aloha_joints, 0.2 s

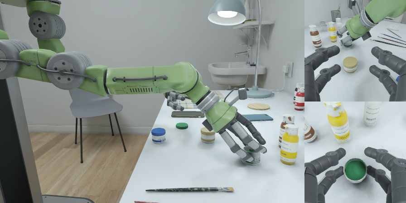R joints -7 48 18 24 143 55 -74, 852 -173 40, 71 -19 -68, -26 -97 0, 30, tips 18 -23 147, 18 23 147, -18 26 147, -18 -26 147. L joints 2 5 50 42 93 -74 35, 691 9 114, 52 -83 -21, -85 -53 0, 51, tips 18 34 146, 18 -33 146, -18 -34 146, -18 34 146. Torso joints 556. Camera 692 -710 309, -17 95 -26, 98 17 -5
[0.040, 0.081, 0.870, 0.742, 1.631, -1.291, 0.611, 0.41, 0.018, 0.034, 0.146, 0.018, -0.033, 0.146, -0.018, -0.034, 0.146, -0.018, 0.034, 0.146, -0.121, 0.833, 0.307, 0.427, 2.504, 0.956, -1.287, 0.23, 0.018, -0.023, 0.147, 0.018, 0.023, 0.147, -0.018, 0.026, 0.147, -0.018, -0.026, 0.147, 0.556]

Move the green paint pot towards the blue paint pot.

[0.040, 0.079, 0.871, 0.743, 1.631, -1.291, 0.612, 0.41, 0.018, 0.033, 0.146, 0.018, -0.034, 0.146, -0.018, -0.034, 0.146, -0.018, 0.034, 0.146, -0.122, 0.803, 0.364, 0.445, 2.502, 1.007, -1.324, 0.24, 0.018, -0.023, 0.147, 0.018, 0.023, 0.146, -0.018, 0.016, 0.144, -0.018, -0.015, 0.144, 0.556]
